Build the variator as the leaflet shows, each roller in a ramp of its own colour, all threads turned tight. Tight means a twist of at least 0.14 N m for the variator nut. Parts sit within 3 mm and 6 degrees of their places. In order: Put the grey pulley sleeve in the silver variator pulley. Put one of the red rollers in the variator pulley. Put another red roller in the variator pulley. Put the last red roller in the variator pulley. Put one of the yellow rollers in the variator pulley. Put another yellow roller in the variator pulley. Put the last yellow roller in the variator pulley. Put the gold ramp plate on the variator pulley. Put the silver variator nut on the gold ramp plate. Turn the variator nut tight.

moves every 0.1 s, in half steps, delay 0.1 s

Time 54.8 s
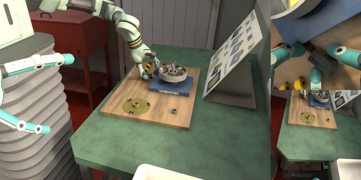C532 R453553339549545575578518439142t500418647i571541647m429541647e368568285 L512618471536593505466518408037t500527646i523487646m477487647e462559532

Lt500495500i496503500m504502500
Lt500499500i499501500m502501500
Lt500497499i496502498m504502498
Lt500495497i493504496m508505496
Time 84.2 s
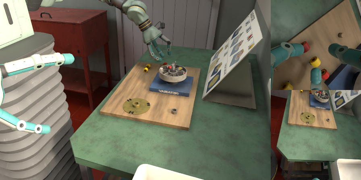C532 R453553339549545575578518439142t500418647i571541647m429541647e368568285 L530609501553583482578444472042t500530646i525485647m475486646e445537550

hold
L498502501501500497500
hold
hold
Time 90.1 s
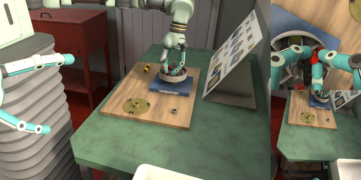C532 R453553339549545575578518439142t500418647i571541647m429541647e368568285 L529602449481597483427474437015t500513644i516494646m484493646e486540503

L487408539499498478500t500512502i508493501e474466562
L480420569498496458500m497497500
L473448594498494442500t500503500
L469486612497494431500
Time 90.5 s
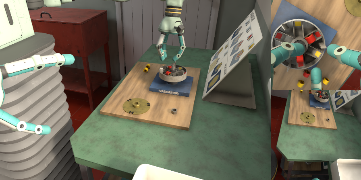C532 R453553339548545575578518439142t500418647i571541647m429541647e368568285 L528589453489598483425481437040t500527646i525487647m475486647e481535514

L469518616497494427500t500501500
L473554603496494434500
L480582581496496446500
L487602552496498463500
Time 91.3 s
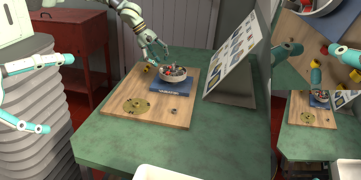C532 R453553339549545575577518439142t500418647i571541647m429541647e368568285 L524606482552583481432527432043t500529647i526486647m474486647e451540546

hold
hold
L498498501
hold
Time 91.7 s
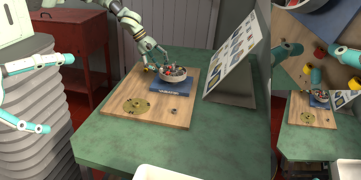C532 R453553339549545575578518439142t500418647i571541647m429541647e368568285 L524614482553583481432528432042t500529646i526486647m474486647e451542546

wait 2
L507510496t500494500i494503500m506503500
L515522494t500488500i489506500m511506500
L516524496i489506500
Lt500489501i489506500m511506500
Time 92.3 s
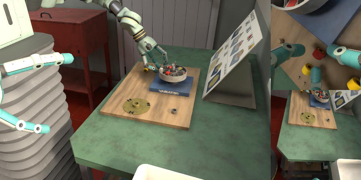C532 R453553339549545575578517439142t500418647i571541647m429541647e368568285 L524614482552583480431527433034t500526646i521488647m479488647e452543545

Lt500489501i495503500m505503500
Lt500490500i495503499m505503499
L526520506503494496500t500497499i495503498m504502498
L526520506t500493497i490505496m509505496
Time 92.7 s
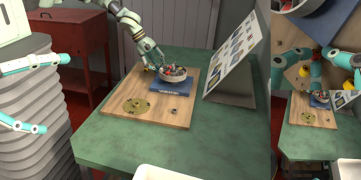C532 R452553339549544575578517439142t500418647i571541647m429541647e369568285 L523614481551583479430526433015t500518648i512493647m488493647e452543545

L526516506t500490495i487507493m513507493
L523508506t500488495i488507493m512507493
L511480499t500493497
L501450497503498501500
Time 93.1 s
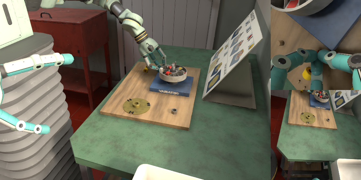C532 R453553339549545575577518439142t500418647i571541647m429541647e369568285 L526616481553583480432527432000t500511644i507499644m496500641e453544544

L505410484504500503500
L514384463505500509500
L532382437507500517500t500504502i502496502m495495504
L546392416509500525500t500500501i497499499m500498501e600484415
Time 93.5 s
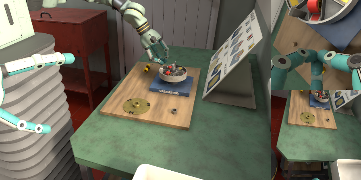C532 R453553339549545575578517439142t500418647i571541647m429541647e368568285 L528603479551584482432527432000t500511644i507499644m495499642e455541543

L555406400510500531500t500496498i492503495m505501497e617470388
L557422395511500533500t500492496i488506493m510505494e616460370
L553470399511500528500t500503501i502498501m498498502e599480368
L543522416511500524500t500502501i500499500m500498501
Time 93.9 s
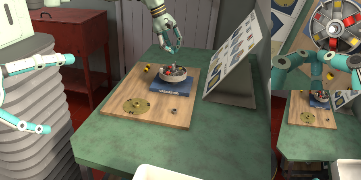C532 R454553339548545575577518439142t500418647i571541647m429541647e368568285 L537587463536592487428519433000t500510644i506498644m494498643e473536526

L525556446507500517500t500501501
L512560476t500496499i494503497m506502497
L503540494t500492497i489506494m510505494
L499518503t500493497i489506494m510505494
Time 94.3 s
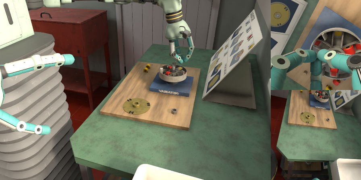C532 R453553339549545575578518439142t500418647i571541647m429541647e368567285 L543593451524597492426513434001t500511645i507497645m493497645e483538510

L498502501t500501502i504497502m497497502
Lt500502501i500499500m500499501
Lt500502502i503497502m497497502
L498494501t500505501i506496501m494496501
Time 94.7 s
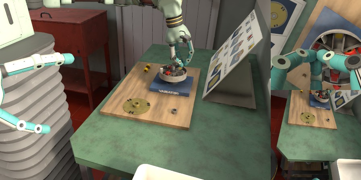C532 R453553339549545575578518439142t500418647i571541647m429541647e368567285 L543596451524597491426513434002t500510646i508496645m493496645e483539509

L497476504t500513501i513492501m487492501
L493454513495498503500t500515500i514492500m486492500
L482442543480486518500t500511500
L468450581462474534500
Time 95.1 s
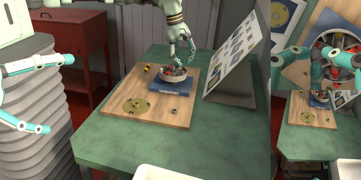C532 R453553339549545575578518439142t500418647i571541647m429541647e368567285 L543592451524597491426512434025t500522647i517490646m483490646e483538510

L456478609449464550500m498499501
L451512621446462556500
L452546619450462559500
L457572607455466556500
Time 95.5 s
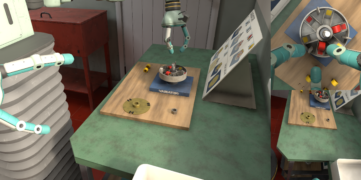C532 R453553339549545575578518439142t500418647i571541647m429541647e368568285 L536588467502595468442475423037t500527647i523487646m477487647e475538524

L462594582465474548500
L468606555474482537500
L477594526485490524500
L486572508
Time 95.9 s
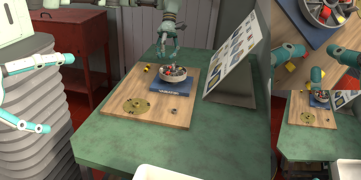C532 R453553339549545575577518439142t500418647i571541647m429541647e368568285 L529603483482582445469442425037t500527647i523487646m477487647e470546528

L492540498499498503500
hold
hold
L497496499500500500500
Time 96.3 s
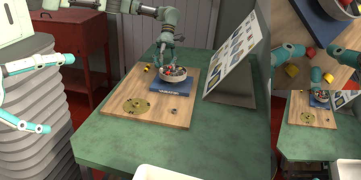C532 R453553339549545575578518439142t500418647i571541647m429541647e368568285 L527613484480579442474439426037t500527647i523487646m477487647e470551526

hold
hold
L496508493
L492518486
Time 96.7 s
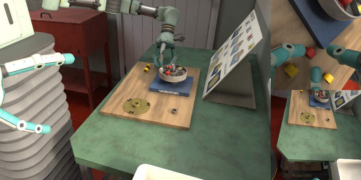C532 R453553339549545575578518439142t500418647i571541647m429541647e368568285 L527613484480579442474439426037t500527647i523487646m477487647e470551526

L491526482
L492524484
hold
hold
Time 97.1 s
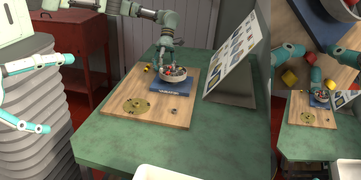C532 R453553339549545575578518439142t500418647i571541647m429541647e368568285 L526617481480579442474439426037t500527647i523487646m477487647e470553525

L497498499
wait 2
Li497502501m503501500
Lm503501501
Lm503501501
Li497502501m503502501
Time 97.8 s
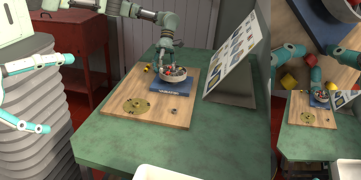C532 R453553339549545575578518439142t500418647i571541647m429541647e368568285 L526618481480579442474439426034t500527647i521488647m479488647e470554525

Li497502501m503502501
Li497502501m503502501
Li497501501m503502501
Li497502500m504502500
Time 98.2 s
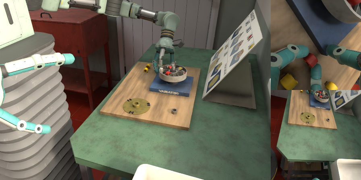C532 R453553339549545575578518439142t500418647i571541647m429541647e368568285 L526618481480579442474439426029t500527647i518490648m482490649e470554525

Li496502500m505502500
Li495502499m506502499
Li495502499
Li494502498
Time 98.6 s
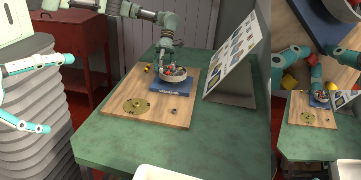C532 R453553339549545575578518439142t500418647i571541647m429541647e368568285 L526618481480579442474439426027t500527647i516491649m484491650e470554525

Li494501498
L497494499
L497478499
L496460505
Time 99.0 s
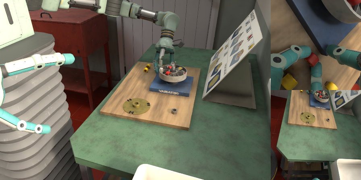C532 R453553339549545575578518439142t500418647i571541647m429541647e368568285 L526618481480579442474439426026t500527647i516492649m484492650e470554525

L488450524
L475452550
L461466584
L450484606
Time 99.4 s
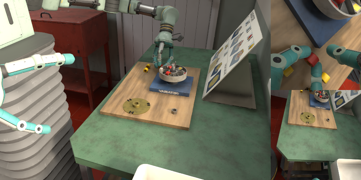C532 R453553339549545575578518439142t500418647i571541647m429541647e368568285 L525611484480579442474439425026t500527647i516492649m484492650e468550529

L449504609
L455518594
L470532559
L485538526
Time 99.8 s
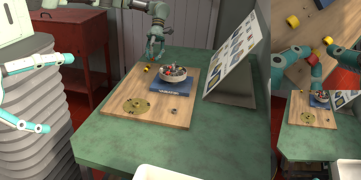C532 R453553339549545575578518439142t500418647i571541647m429541647e368568285 L516611503480579442474439426026t500527647i516492649m484492650e460546538

L494536506
L497526499
hold
hold
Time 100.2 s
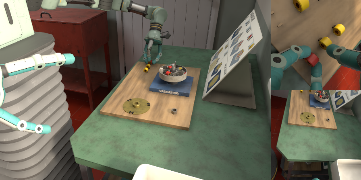C532 R453553339549545575577518439142t500418647i571541647m429541647e368568285 L515617507479579442474438426026t500527647i516492649m484492650e460549538

hold
hold
L497498499
Li496500499m504501499
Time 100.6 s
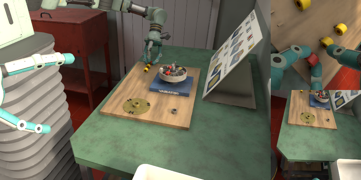C532 R453553339549545575578518439142t500418647i571541647m429541647e368568285 L515618507480579442474438426026t500527647i516492649m484492650e460549538

L497496499i499500500m501500500
Lt500501500i501500500m499499500
L497494499t500503500i502499500m498498500
L497490499t500504500i503498499m497498499
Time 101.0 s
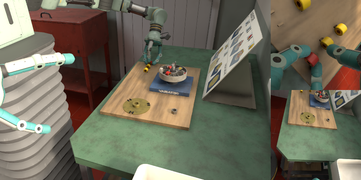C532 R453553339549545575578518439142t500418647i571541647m429541647e368568285 L515618507480579442474439426027t500527647i517492649m483492650e460549538

L497470499t500505500i504497499m496498499
L496448500502500495500t500507500i511493498m488493498
L492434502510506476500t500504500i508494499m491494498
L488430502517512455500t500499500i505496499m495496498
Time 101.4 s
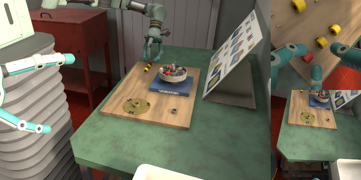C532 R453553339548545575578518439142t500418647i571541647m429541647e368568285 L515613507481580443472440425042t500534647i523488648m476488648e459547539

L483440502526516438500t500495500
L480464501533520426500
L479488500538522418500m501500500
L482504496537522426500
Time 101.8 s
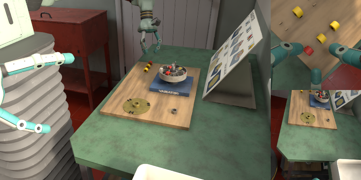C532 R453553339549545575578518439142t500418647i571541647m429541647e368568285 L513605508509591459446470421044t500530647i526485647m474485647e444535551

L486512496535520438500i499500500
L491518496532518449500
L494522497530514454500
L497534495521512464500
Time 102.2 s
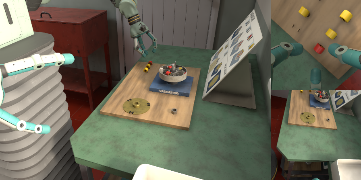C532 R453553339549545575578518439142t500418647i571541647m429541647e368568285 L512607508537589474433507426043t500530647i526485647m474485647e434526555

L502542495516508475500
L503532496509504486500
hold
hold
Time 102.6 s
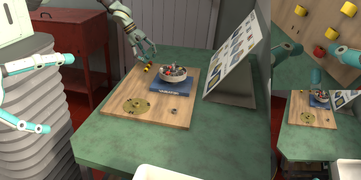C532 R453553339549545575578518439142t500418647i571541647m429541647e368568285 L513614508552584482432527432043t500530647i526485647m474485647e434528555

hold
L499498498t500499500i498501500m501501500
L507510496t500490500i491505500m509505500
L515522494500498500500t500488500i488507500m511506500
L513520495t500487500i488507500m511507500
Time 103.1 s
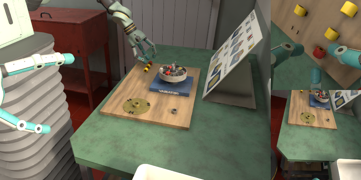C532 R453553339549545575578518439142t500418647i571541647m429541647e368568285 L513614507552583482432528432039t500527647i523486647m476486647e435529555

Lt500495500i496502499m504502499
Lt500495498i493504497m507504497
L497496499t500491496i489506494m511507494
Lt500488494i486508492m515509492
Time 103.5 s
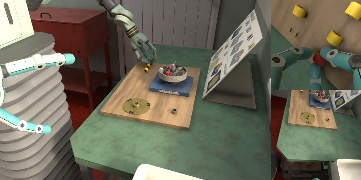C532 R453553339549545575578518439142t500418647i571541647m429541647e368568285 L515617507552584482432527432016t500516647i513492646m485491647e437531554

Lm512509493
L499494498i494504496m511510493
L500488500t500494497i498501499m507508496
L498466501
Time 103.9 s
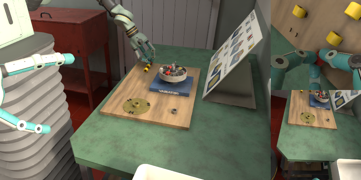C532 R453553339549545575578518439142t500418647i571541647m429541647e368568285 L515617507552584482432527432008t500514646i506496643m488491646e437531554

L501442497
L510410490501500502500m507509495
L525390475502500504500
L550390457502500508500
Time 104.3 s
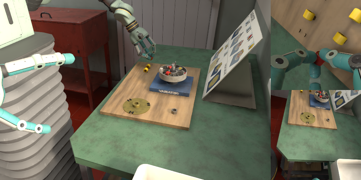C532 R453553339549545575578518439142t500418647i571541647m429541647e368568285 L516609506552584482433528431009t500515646i507496643m488491646e435528555

L571404437504502512500
L590430422503502514500
L598450411506500515500t500493497i498501499m506509495
L593470398507500517500t500492497i497502499m508511495
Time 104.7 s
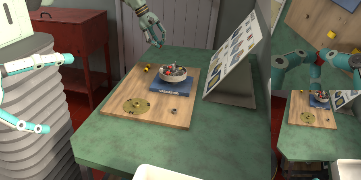C532 R453553339549545575577518439142t500418647i571541647m429541647e368568285 L528591497547587484430525433009t500515646i507496643m488492646e446535550

L580480387507500517500t500491496i496502498m508511494
L556492375508500519500t500490495i495503497m510511493
L530502366508500519500t500489495i495503497m511512493
L508512362508500519500
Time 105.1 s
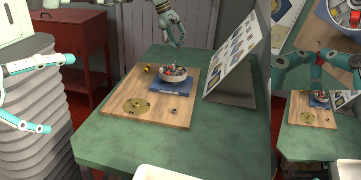C532 R454553339548545575578518439142t500418647i571541647m429541647e368567285 L543588477536592487428519433008t500515646i506497643m487493646e469544530

L495520371507500517500
L491530403505500513500
L490536439
L493528474502500504500
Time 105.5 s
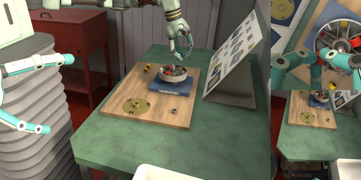C532 R453553339549545575578518439142t500418647i571541647m429541647e368567285 L544592454526596491426514434008t500515646i505497643m487493646e481545511

hold
Li497502498m510513492
hold
L498498501
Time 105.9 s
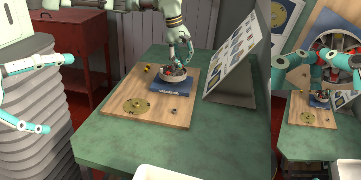C532 R453553339549545575578518439142t500418647i571541647m429541647e368567285 L543596451524597492426513434008t500515646i505497643m487493646e483547508

L498500501
L498508501
L499518503
L499524503
